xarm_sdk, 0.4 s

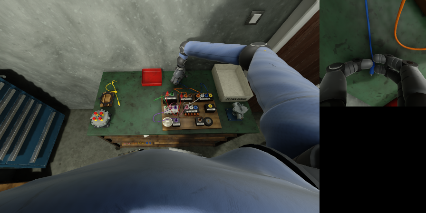R 865 -171 821, 1 0 -100, -63 78 0, 0, tips 0 -12 157, 15 9 158, -15 13 159. Base. Head 0 62. Camera 123 -5 1738, 47 0 -89, 0 -100 0
arm.set_servo_cartesian([864.7, -170.7, 820.9, -179.9, 0.4, -141.1])
arm.set_gripper_position(2)
arm.move_thumb(0.0, -11.7, 156.6)
arm.move_index(15.2, 8.9, 157.8)
arm.move_middle(-15.2, 13.2, 158.6)
base.move(0.0, 0.0, 0.0)
head.move(0.0, 62.0)

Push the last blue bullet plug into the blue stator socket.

arm.set_servo_cartesian([865.4, -170.6, 853.3, -179.9, 0.2, -141.7])
arm.set_gripper_position(0)
arm.move_thumb(0.0, -8.4, 156.1)
arm.move_index(15.2, 8.2, 158.7)
arm.move_middle(-15.2, 7.8, 157.8)
